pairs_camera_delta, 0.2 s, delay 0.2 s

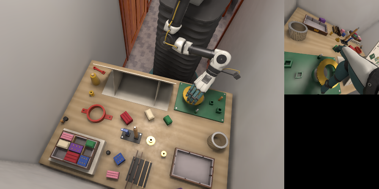R 319 1 929, 0 50 86, -69 63 -37, 96, tips 15 -26 115, 21 121 114, 4 124 113, -13 126 109, -29 121 88. Base. Camera 953, -1 -44 -90

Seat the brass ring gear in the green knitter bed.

position x=-17 y=-5 z=+32 rotation rx=+3.9 ry=-1.1 rz=+6.3 thumb thumb_x=+0 thumb_y=-6 thumb_z=-4 index index_x=+0 index_y=+3 index_z=-2 middle middle_x=+0 middle_y=+1 middle_z=+0 ring ring_x=+0 ring_y=+0 ring_z=+0 little little_x=+0 little_y=+0 little_z=+0 | base forward=+0 left=+0 turn_left=+0.0
